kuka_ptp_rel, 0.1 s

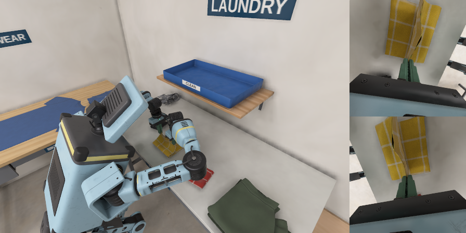R joints 130 30 -88 102 -79 86 -21, 499 -78 89, -1 15 -99, 100 6 0, 2. L joints 134 29 -93 103 103 -83 -13, 491 70 87, -1 -14 -99, -100 -5 2, 3. Torso joints 318. Base. Camera 62 -717 860, 47 66 -59, 79 -61 -6

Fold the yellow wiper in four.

R: PTP_REL {A1 -0.73, A2 -1.26, A3 0.06, A4 -3.80, A5 2.05, A6 1.65, A7 -2.49}
R: GRIP(0.0)
L: PTP_REL {A1 -0.93, A2 -1.27, A3 0.16, A4 -3.87, A5 2.28, A6 -1.88, A7 -2.66}
L: GRIP(3.3)
